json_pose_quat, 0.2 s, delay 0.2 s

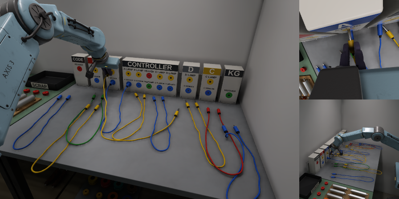R 812 150 930, 50 -1 -87, 0 -100 1, 11. Base. Camera 38 -249 1238, 86 21 -47, 24 -97 1
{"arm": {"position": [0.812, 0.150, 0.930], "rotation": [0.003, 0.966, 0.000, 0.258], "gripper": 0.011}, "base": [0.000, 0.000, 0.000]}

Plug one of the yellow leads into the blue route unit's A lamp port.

{"arm": {"position": [0.815, 0.149, 0.930], "rotation": [0.004, 0.966, -0.002, 0.258], "gripper": 0.000}}
